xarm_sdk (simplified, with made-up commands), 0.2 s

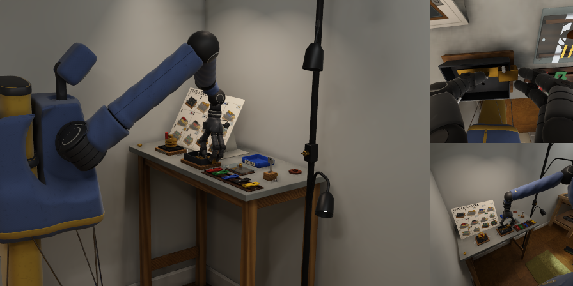R 699 21 905, -13 -4 -99, 7 -100 3, 61, tips 0 -43 169, 15 42 170, -15 38 171. Base. Camera -473 -2390 1658, 43 87 -25, 90 -44 1
arm.set_servo_cartesian([699.4, 20.7, 905.1, 178.3, 7.8, 4.0])
arm.set_gripper_position(338)
arm.move_thumb(0.0, -42.8, 169.1)
arm.move_index(15.2, 42.4, 169.6)
arm.move_middle(-15.2, 38.4, 171.5)
base.move(0.0, 0.0, 0.0)

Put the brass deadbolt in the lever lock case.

arm.set_servo_cartesian([699.4, 17.1, 923.8, 178.1, 7.4, 4.5])
arm.set_gripper_position(328)
arm.move_thumb(0.0, -42.8, 171.1)
arm.move_index(15.2, 36.4, 162.6)
arm.move_middle(-15.2, 37.3, 164.5)
